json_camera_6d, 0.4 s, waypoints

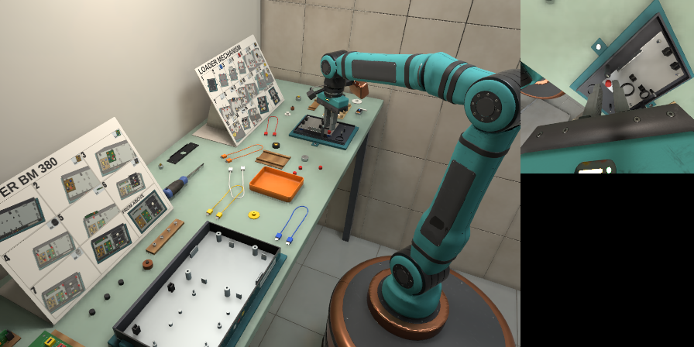R 249 -173 1424, 0 81 59, -55 -49 67, 19. Base. Camera 1613, 0 -81 -59
{"arm": {"position": [0.249, -0.173, 1.424], "rotation": [-0.834, 0.327, -0.444, -0.552, -0.490, 0.675], "gripper": 0.019}, "base": [0.000, 0.000, 0.000]}

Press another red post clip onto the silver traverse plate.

{"arm": {"position": [0.208, -0.113, 1.287], "rotation": [-0.793, 0.363, -0.488, -0.609, -0.470, 0.639], "gripper": 0.019}, "base": [0.000, 0.000, 0.000]}
